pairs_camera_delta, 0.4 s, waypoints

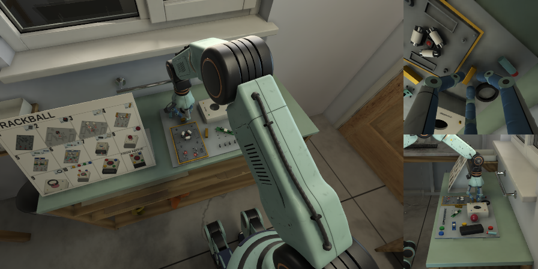R -76 -88 843, 0 55 83, -37 -78 51, 26, tips 0 -21 147, 18 11 147, -18 10 147. Base. Head -17 57. Camera 698, 0 -54 -84

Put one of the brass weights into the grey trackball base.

position x=+0 y=+6 z=+10 grip=-1 thumb thumb_x=+0 thumb_y=+0 thumb_z=+0 index index_x=+0 index_y=+0 index_z=+0 middle middle_x=+0 middle_y=+0 middle_z=+0
